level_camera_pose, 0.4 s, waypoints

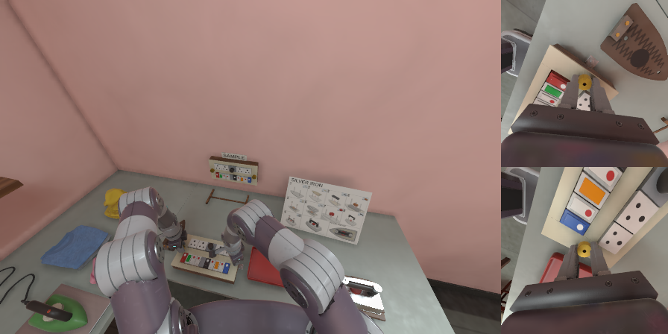R -72 843 331, 1 100 1, -50 0 87, 24. L -344 842 391, 0 100 0, -23 0 97, 24. Base. Camera 910, 0 64 77, 100 0 0
R482711333501600501450500587024 L414711348500600500477500597024 B500500500

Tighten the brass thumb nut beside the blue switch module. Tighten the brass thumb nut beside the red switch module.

R482711333500600501541500591021 L414711348500600500565500576021
